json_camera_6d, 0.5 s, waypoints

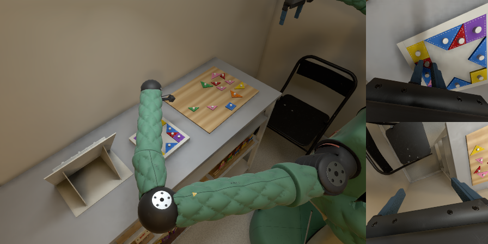R 552 -535 1276, 1 66 75, -81 44 -38, 110. L -125 10 1149, 1 66 75, 18 74 -65, 19. Camera 912, -1 -66 -75
{"right": {"position": [0.552, -0.535, 1.276], "rotation": [0.582, 0.606, -0.542, -0.813, 0.441, -0.380], "gripper": 0.110}, "left": {"position": [-0.125, 0.010, 1.149], "rotation": [0.983, -0.144, 0.114, 0.183, 0.735, -0.653], "gripper": 0.019}}

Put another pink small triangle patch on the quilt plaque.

{"right": {"position": [0.552, -0.535, 1.276], "rotation": [0.582, 0.607, -0.541, -0.813, 0.440, -0.381], "gripper": 0.110}, "left": {"position": [-0.075, -0.028, 1.144], "rotation": [0.992, -0.098, 0.080, 0.126, 0.744, -0.656], "gripper": 0.019}}
